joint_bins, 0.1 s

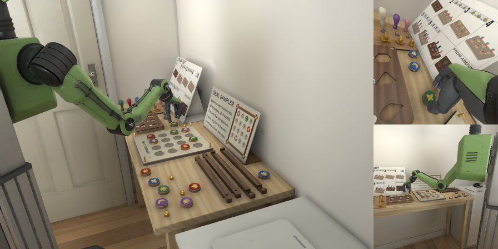R joints 34 3 77 -74 4, 662 -185 42, 0 0 -100, 100 -8 0, 47, tips 15 16 125, 23 78 126, 6 77 125, -10 40 66. Torso joints 688. Base. Camera -464 -911 561, 80 46 -39, 48 -88 -7

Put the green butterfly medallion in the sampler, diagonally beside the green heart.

127 128 124 133 128 126 128 128 128 128 128 128 128 128 128 128 128 128 128 128 128 128
